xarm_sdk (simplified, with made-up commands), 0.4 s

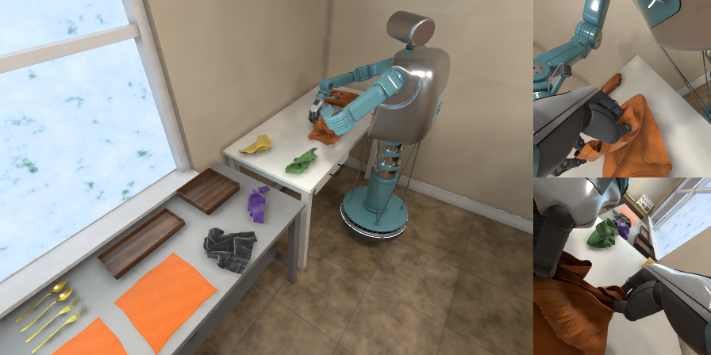R 449 169 898, 0 0 -100, 19 98 0, 0, tips 17 44 122, 21 58 125, 4 50 122. L 317 167 899, 5 -24 -97, -20 95 -24, 0, tips 16 -42 122, 21 -57 125, 4 -54 124. Base. Camera -271 1543 1759, 48 -59 -65, -79 -61 -4
right.set_servo_cartesian([449.2, 168.7, 897.8, -179.8, 0.0, 169.3])
right.set_gripper_position(0)
right.move_thumb(16.9, 43.8, 122.0)
right.move_index(21.0, 57.7, 125.2)
right.move_middle(3.7, 49.7, 122.3)
left.set_servo_cartesian([317.4, 166.9, 898.8, -165.9, 0.1, -168.1])
left.set_gripper_position(0)
left.move_thumb(16.4, -42.5, 122.3)
left.move_index(21.0, -57.3, 125.2)
left.move_middle(4.3, -53.8, 123.6)
base.move(0.0, 0.0, 0.0)

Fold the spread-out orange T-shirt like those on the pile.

right.set_servo_cartesian([450.1, 183.7, 867.8, -179.9, 0.1, 169.3])
right.move_thumb(20.9, 75.4, 103.1)
right.move_index(19.4, 30.8, 111.9)
right.move_middle(4.6, 43.2, 118.4)
left.set_servo_cartesian([317.6, 182.5, 868.4, -164.7, 0.2, -168.0])
left.move_thumb(20.5, -74.6, 103.8)
left.move_index(19.6, -31.8, 112.7)
left.move_middle(4.8, -44.1, 118.6)
